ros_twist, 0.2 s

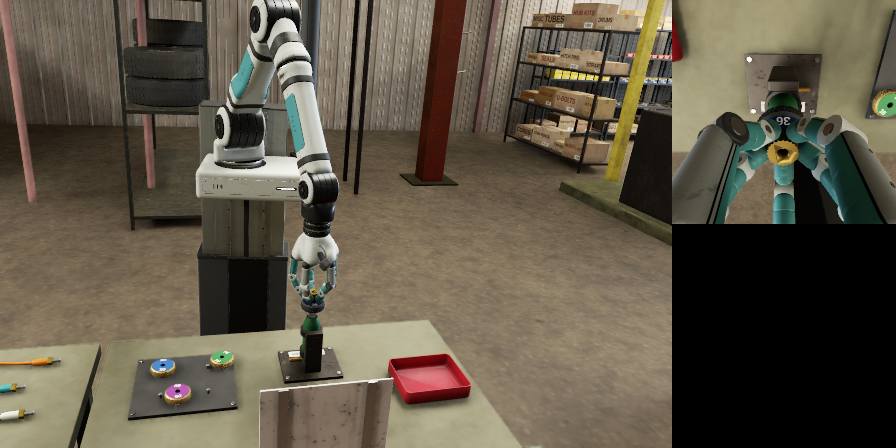R 474 201 201, 0 0 -100, -71 -71 0, 22, tips 0 -18 147, 16 -5 146, 11 15 147, -12 16 147, -19 -7 147. Base. Camera 1567 128 786, -93 10 -35, 8 99 6

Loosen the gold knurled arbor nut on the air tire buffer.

twist: {linear: {x: -0.003, y: 0.001, z: 0.000}, angular: {x: 0.00, y: 0.01, z: 0.40}}
gripper: {position: 0.007}
thumb: {thumb_x: 0.000, thumb_y: 0.000, thumb_z: 0.000}
index: {index_x: 0.000, index_y: 0.000, index_z: 0.000}
middle: {middle_x: 0.000, middle_y: 0.000, middle_z: 0.000}
ring: {ring_x: 0.000, ring_y: 0.000, ring_z: 0.000}
little: {little_x: 0.000, little_y: 0.000, little_z: 0.000}
cmd_vel: {linear: {x: 0.000, y: 0.000}, angular: {z: 0.00}}
